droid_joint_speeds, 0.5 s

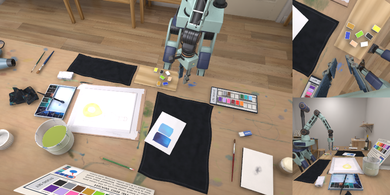R joints -12 32 -14 117 14 33 34, 461 7 75, 0 1 -100, -72 -69 -1, 35. Torso joints 327. Base. Camera 1176 5 936, -52 -16 -84, -26 97 -2

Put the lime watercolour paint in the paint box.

[0.57, 0.00, 0.12, 0.02, -0.11, -0.04, -0.85, 0.74, 0.000, 0.000, 0.000, 0.000]
